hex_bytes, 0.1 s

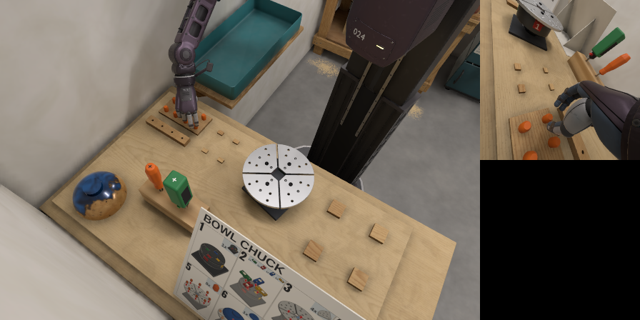R -135 787 620, 0 100 0, 9 0 -100, 28, tips 13 19 105, 20 59 105, 5 60 106, -8 33 56, -18 33 50. Base. Camera 854, 1 86 51, 100 -2 0

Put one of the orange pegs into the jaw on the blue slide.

8057FC84C800800800B0B7FF82D7F98007E580080A7DC803800800800800800800800800800
